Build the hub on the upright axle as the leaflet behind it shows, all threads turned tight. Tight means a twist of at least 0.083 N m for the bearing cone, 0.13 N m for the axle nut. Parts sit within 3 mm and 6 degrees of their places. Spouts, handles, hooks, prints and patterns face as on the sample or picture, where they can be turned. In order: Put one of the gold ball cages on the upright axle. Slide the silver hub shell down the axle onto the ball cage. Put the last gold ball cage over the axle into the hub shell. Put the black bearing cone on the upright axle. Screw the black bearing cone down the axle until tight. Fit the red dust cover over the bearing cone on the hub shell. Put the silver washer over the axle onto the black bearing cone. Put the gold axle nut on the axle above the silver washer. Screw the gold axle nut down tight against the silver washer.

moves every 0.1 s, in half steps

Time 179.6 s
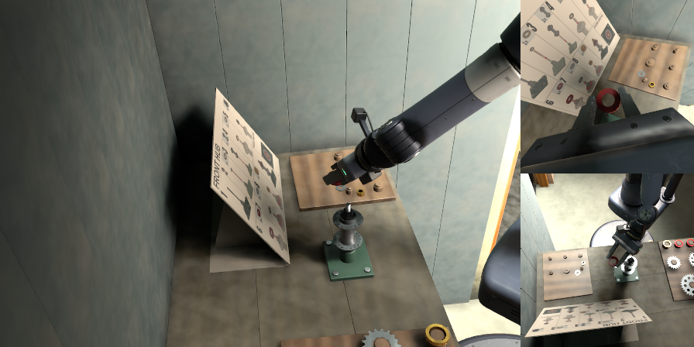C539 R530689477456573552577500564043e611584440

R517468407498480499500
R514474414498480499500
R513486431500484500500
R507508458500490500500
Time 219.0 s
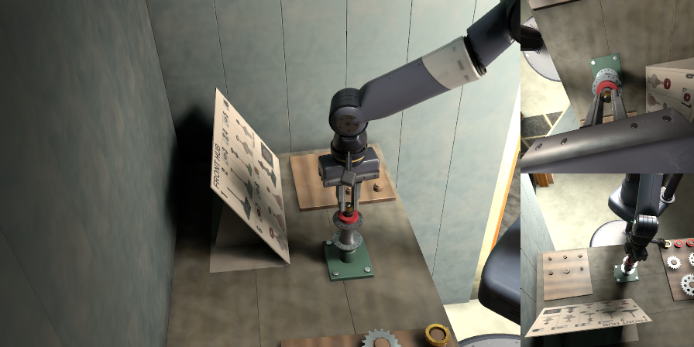C539 R534695458501600501400501496017e602588443

R504500499499604502500
R504500499500606500500
R504500499500608500500
R504500499499606502500
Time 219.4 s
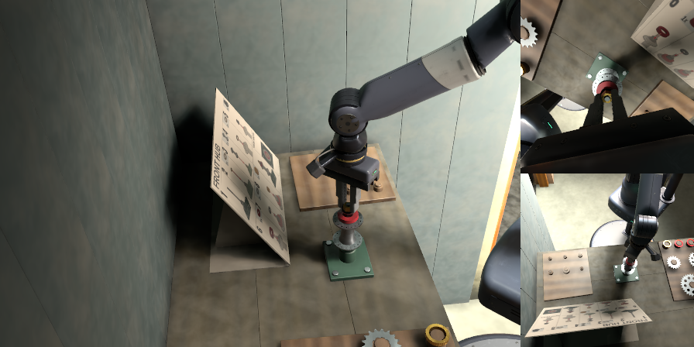C539 R534695458501600501428500570017e602588443

R504500499499604502500
R504500499498606499500
R503500499498598499500
R503500499500560500500
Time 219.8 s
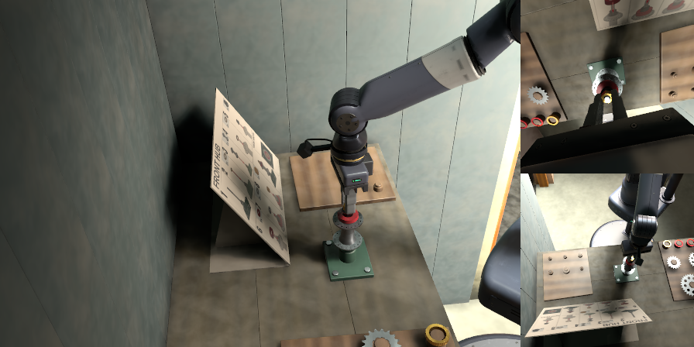C539 R534695457501600500493500600017e602588444

hold
hold
hold
R504498501500500500510
R504498501500500500508
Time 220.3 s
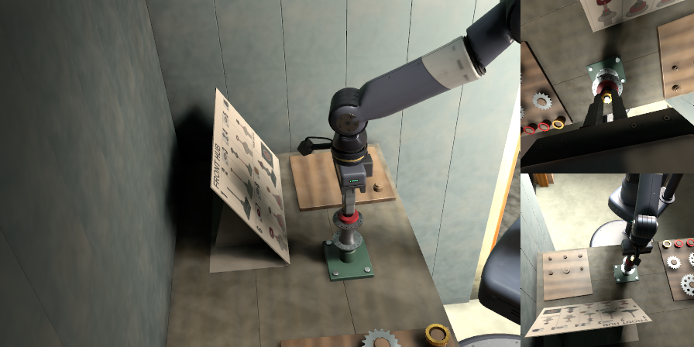C539 R534695457501600500497500600018e602588444

hold
hold
R500500500500476500500
R500500500500434500500
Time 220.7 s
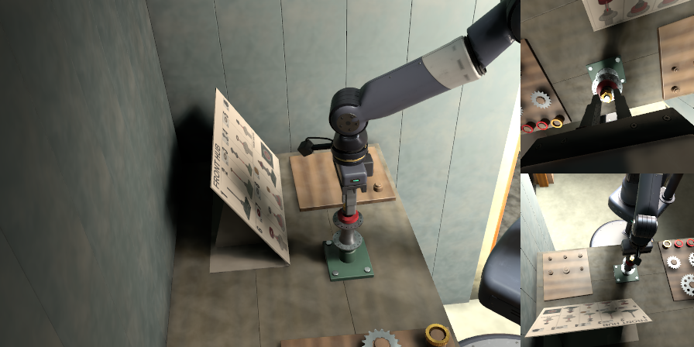C539 R534695457501600500490500600025e602588444

R502498501500404500500
R504498501500396500500
R502498501500394500500
R502498501500396500500
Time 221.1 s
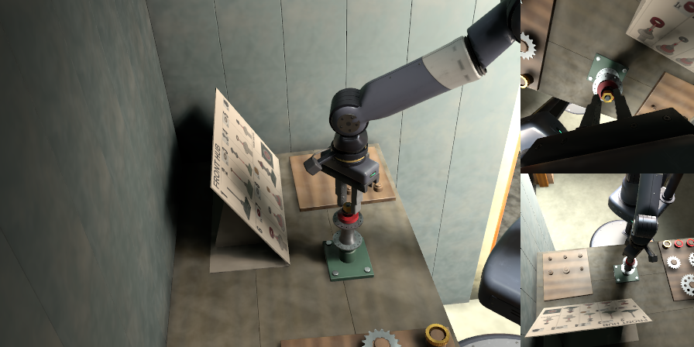C539 R534695457501600500424500565025e602588443

R502498501500394500500
R502500501500394500500
R502500501500394500500
R502500501501394498500
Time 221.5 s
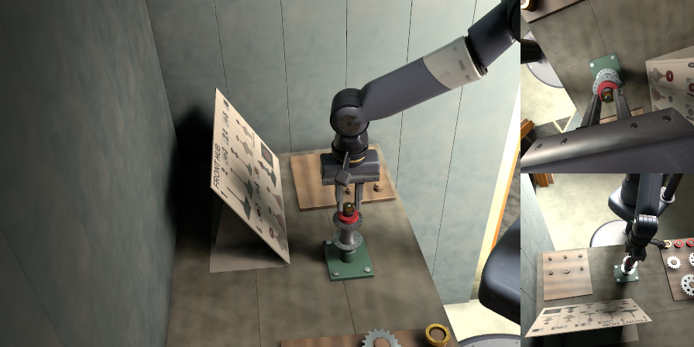C539 R534695457500600501401500489025e602588443

R502498501501396498500
R502498501500396500500
R501498503500394500500
R501500503500394500500
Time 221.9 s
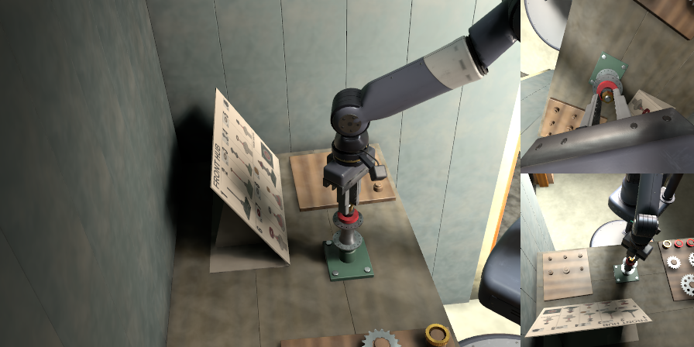C539 R534695458500600501438501422025e602588443

R502500501500394500500
R503498499500394500500
R502498501500394500500
R502500501500394500500
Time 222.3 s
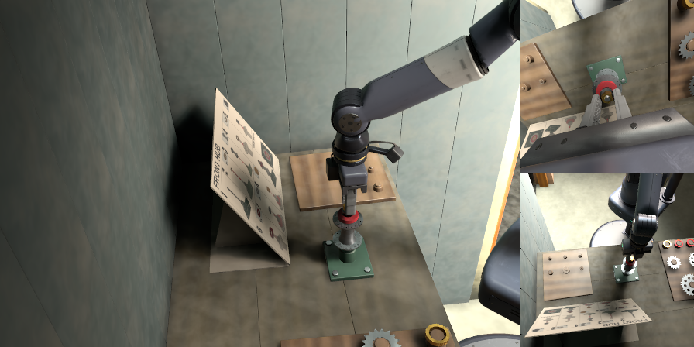C539 R534695458499600500514500401025e603587443

R502500501501396498500
R502498501501394498500
R502498501500396500500
R502500501500396500500
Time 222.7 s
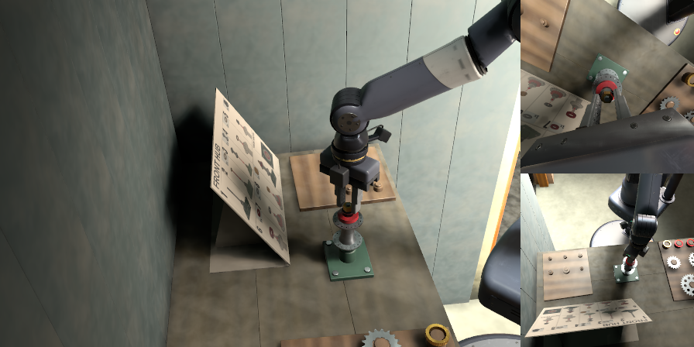C539 R534695458500600500581500441025e602588444

R503500499500394500500
R503498499500394500500
R502498501500392500500
R502498501500394500500
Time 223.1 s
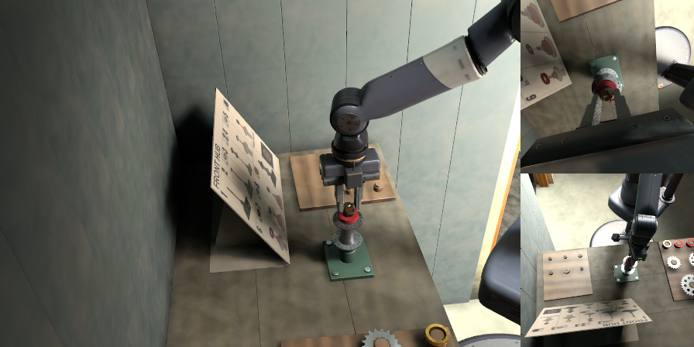C539 R534695457500600499598500518025e602588444

R502498501500418500500
R502498501499462502500
hold
R502500501500500500500
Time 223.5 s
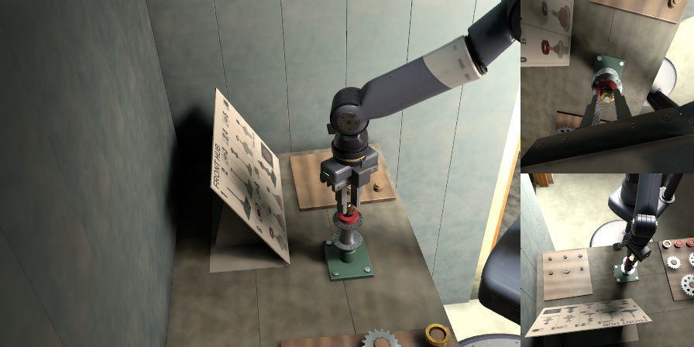C539 R534695457500600499585501553025e602588444

R502500501500500500488
hold
hold
hold
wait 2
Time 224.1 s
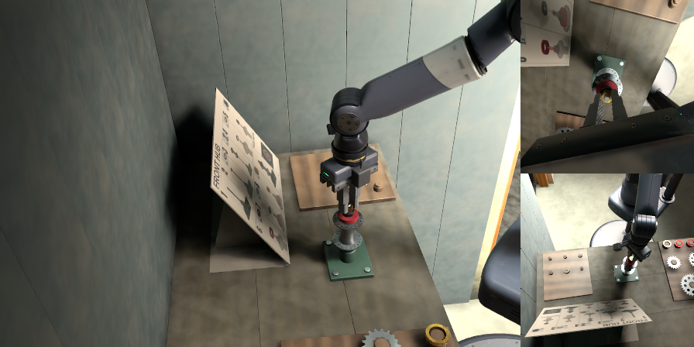C539 R534695457500600499585501553017e602588444

R502498501500546500500
R501498503500590500500
R501498503500604500500
R503498503500604500500
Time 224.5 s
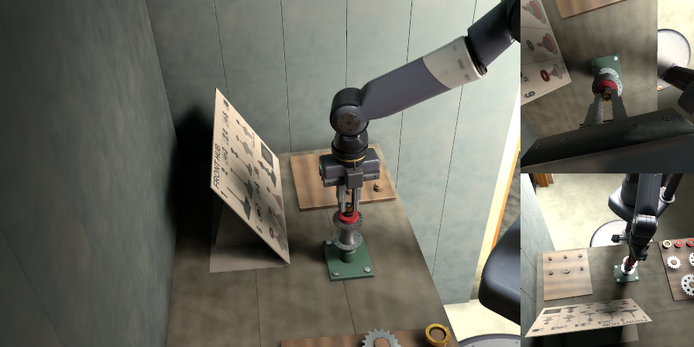C539 R534695457500600499600500502017e602588444

R503498503500606500500
R504498501500606500500
R504498501500606500500
R504498501500604500500
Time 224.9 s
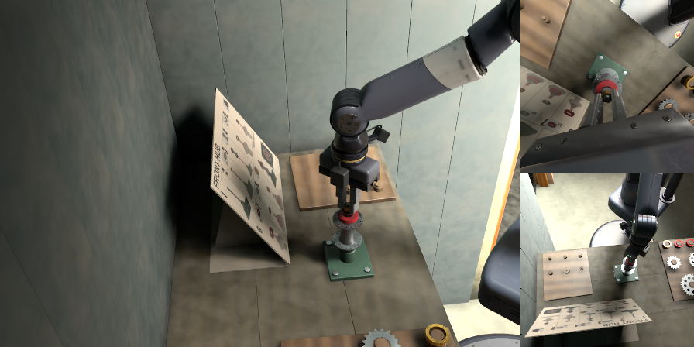C539 R534695457499600500571500429017e602588444

R504498501500606500500
R506498502500606500500
R506498502500606500500
R506498502500606500500
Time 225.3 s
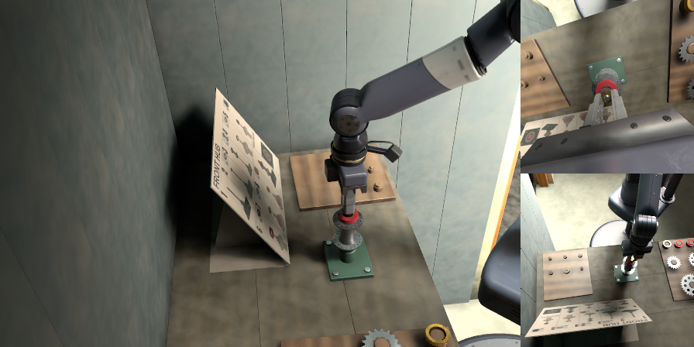C539 R534695457500600500498500400017e602588443

R506498502500606500500
R506498500500606500500
R506498500500608500500
R504498499500604500500
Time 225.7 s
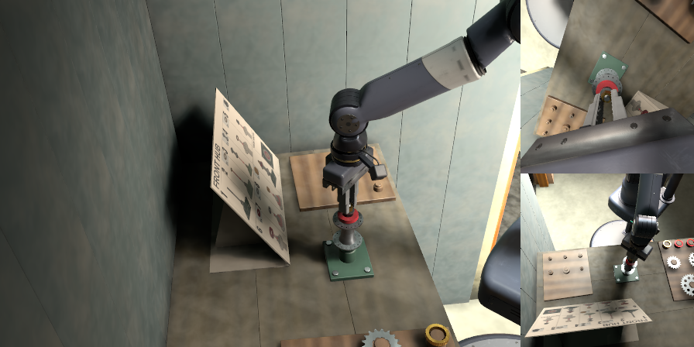C539 R534695458500600501426501433017e602588443

R504498499500604500500
R504498499500606500500
R504498499500608500500
R504498499500606500500
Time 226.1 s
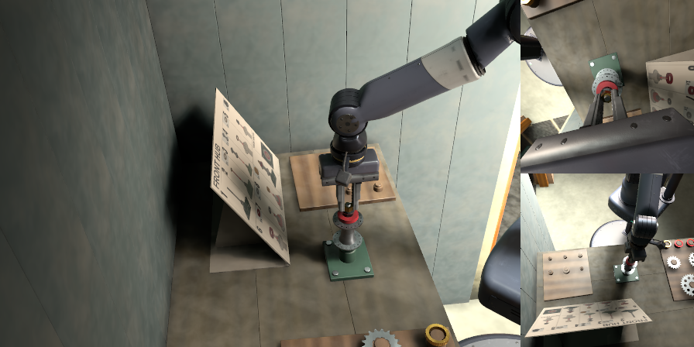C539 R534695458501600500400501506017e602588444

R504498499500606500500
R504498499500606500500
R503498499500604500500
R503498499500604500500
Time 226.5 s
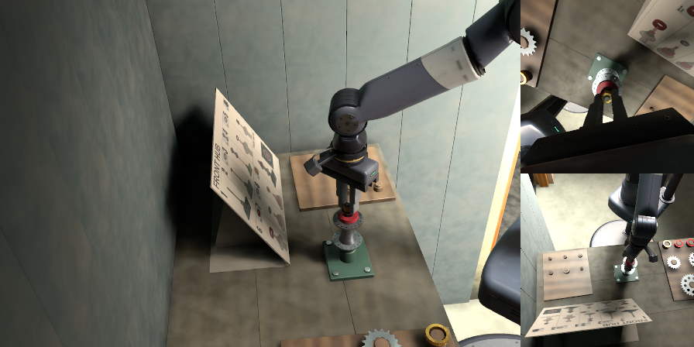C539 R534695458501600500435501576017e601588444

R503498499499606502500
R503498499499600502500
R503498499500562500500
R502498501500522500500
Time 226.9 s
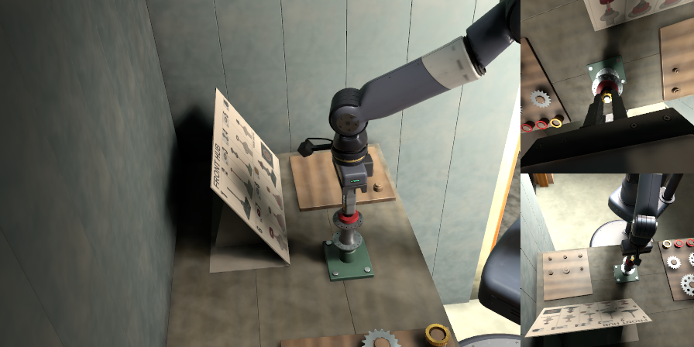C539 R534695457501600499496501600017e602588444

hold
hold
R502498501500500500510
R502498501500500500508
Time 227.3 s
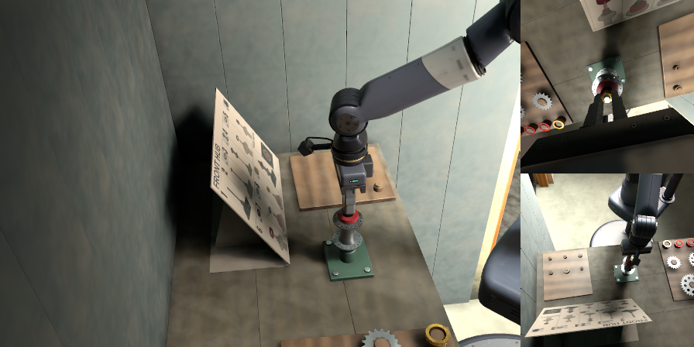C539 R534695457501600499498501600018e602588444

hold
hold
R502500501500492500500
R502500501500454500500
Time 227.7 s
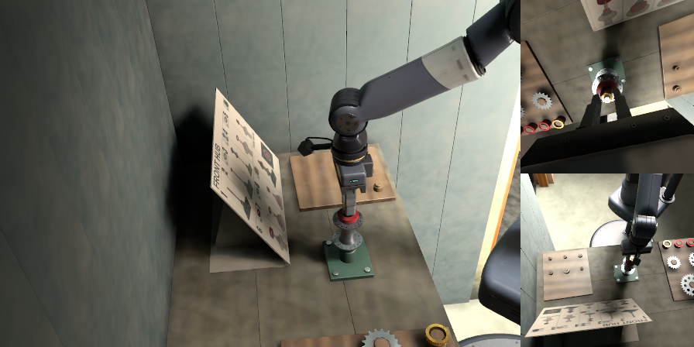C539 R534695457501600499495501600025e602588444

R502498501500416500500
R502498501500398500500
R502498501500394500500
R502500501500394500500
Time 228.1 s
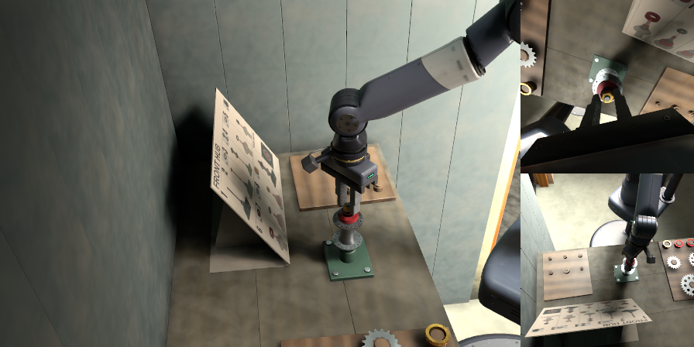C539 R534695458501600500431501572025e602588444

R502500501500396500500
R502498501500396500500
R502498501500394500500
R502498501500394500500
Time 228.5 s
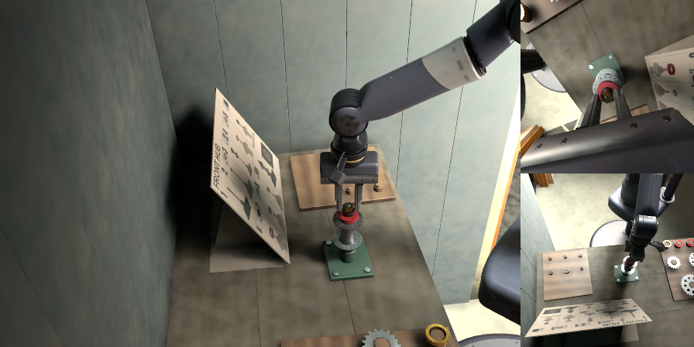C539 R534695457501600501400501501025e602588443

R502500501500394500500
R502500501500396500500
R502498501500392500500
R502498501500394500500
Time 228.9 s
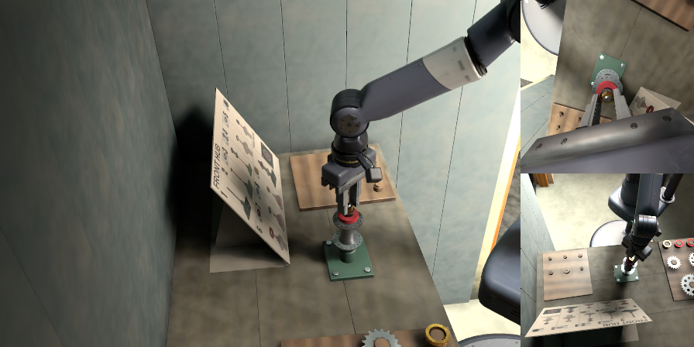C539 R534695457500600501431500428025e602588443

R502500501500396500500
R502500501500394500500
R502498501500394500500
R502498501500392500500
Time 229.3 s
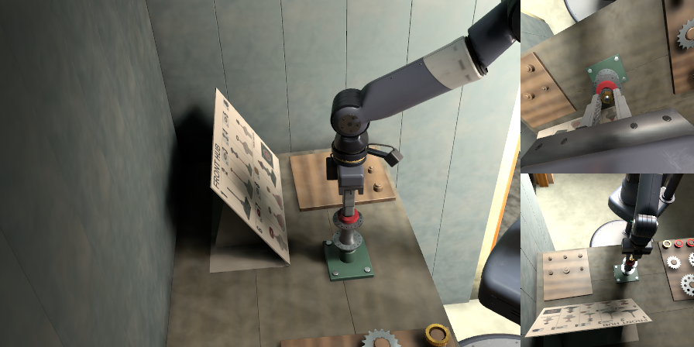C539 R534695457499600500503500400025e602588443

R502498501500392500500
R502500501500396500500
R502500501502396501500
R502498501502396501500
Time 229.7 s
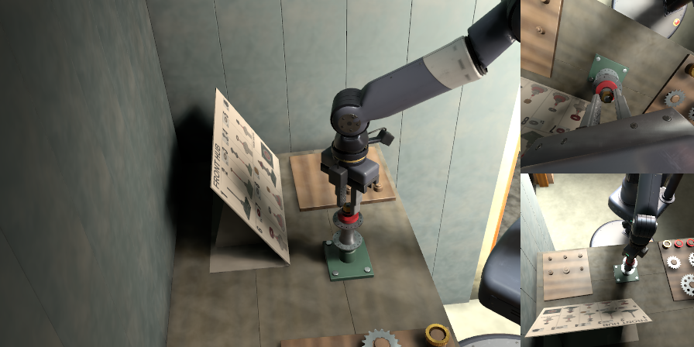C539 R534695457499600500574501433025e602588444

R504498499500394500500
R504500501500394500500
R502500501500394500500
R502498501501394498500
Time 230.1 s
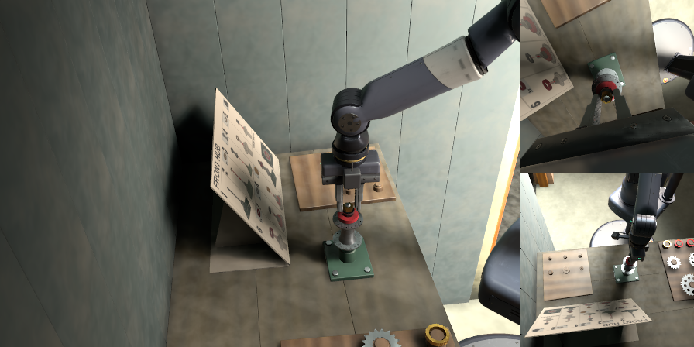C539 R534695457499600499600501508025e602588444

R502498501500402500500
R502498501500440500500
hold
hold
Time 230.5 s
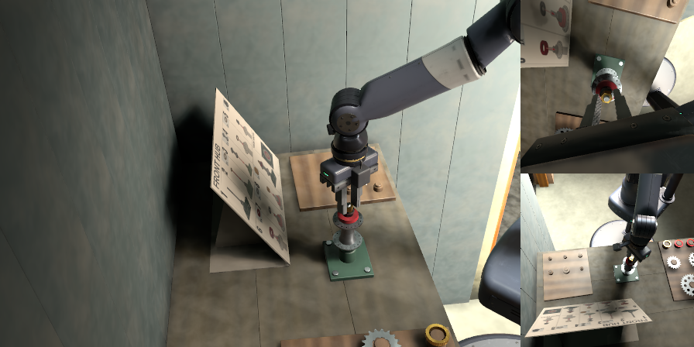C539 R534695457501600499585500553025e602588444

R502500501499500502488
hold
R502498501
hold
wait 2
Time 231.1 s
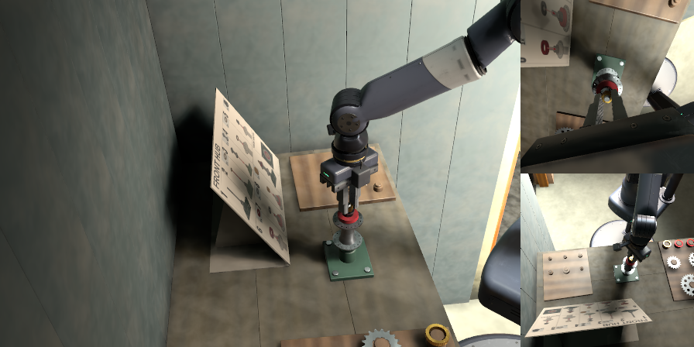C539 R534695457500600499585501553017e602588444

R502498501500544500500
R502498501500590500500
R502498501500606500500
R503498503500604500500
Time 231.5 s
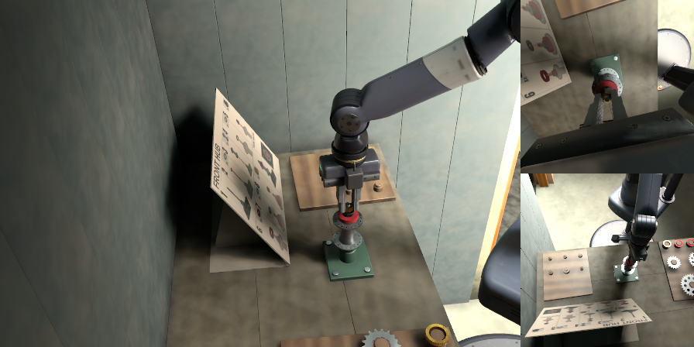C539 R534695457499600499600501502017e602588444

R503498503500606500500
R504498501500606500500
R504498501500604500500
R504498501500604500500
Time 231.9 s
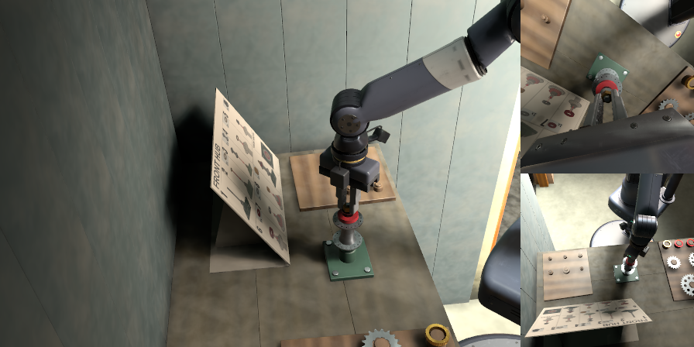C539 R534695457499600500571500429017e602588444

R504498501500606500500
R504498501500608500500
R506498502499606502500
R506498502499606502500
